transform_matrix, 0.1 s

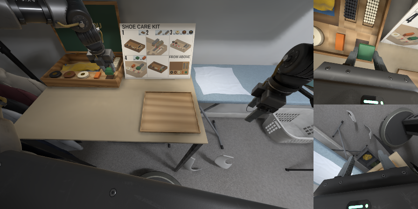R 430 -300 1022, 0 0 -100, -91 41 0, 70. L 614 372 1000, 25 3 -97, 15 -99 0, 44. Base. Head 10 52. Camera 124 13 1379, 61 11 -79, 18 -98 0
right matrix: -0.406 -0.914 0.002 0.430 -0.914 0.406 0.001 -0.300 -0.002 -0.002 -1.000 1.022; gripper: 0.070
left matrix: 0.956 0.149 0.253 0.614 0.145 -0.989 0.035 0.372 0.255 0.003 -0.967 1.000; gripper: 0.044
base: 0.000 0.000 0.000
head: 0.176 0.907

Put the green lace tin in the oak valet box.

right matrix: -0.406 -0.914 0.002 0.430 -0.914 0.406 0.001 -0.300 -0.001 -0.001 -1.000 1.021
left matrix: 0.955 0.150 0.256 0.617 0.145 -0.989 0.038 0.387 0.258 0.001 -0.966 0.977; gripper: 0.035
